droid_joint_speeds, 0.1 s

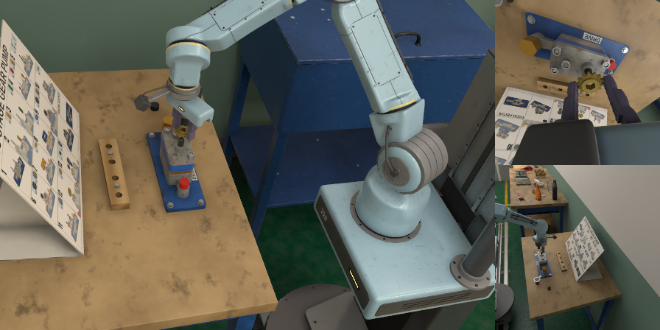R joints -118 -41 -125 103 -58 68 142, 511 -213 145, 0 0 -100, -48 88 0, 35. Torso joints 524. Camera 821 788 1071, -32 -65 -69, -94 28 17

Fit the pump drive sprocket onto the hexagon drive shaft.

[-0.03, -0.04, -0.03, 0.01, -0.03, -0.04, 0.05, 1.00, 0.000]
